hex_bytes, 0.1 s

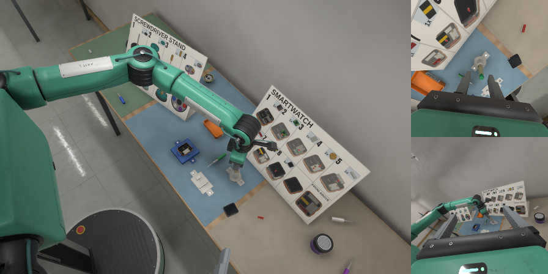R 89 537 56, 26 21 94, 87 37 -32, 110. L 122 894 445, 0 100 0, -37 0 -93, 40. Base. Camera 1021, 0 85 52, 100 -1 0

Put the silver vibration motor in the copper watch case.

8008008008008008000006D377A7ED80F81A798A1F800800800
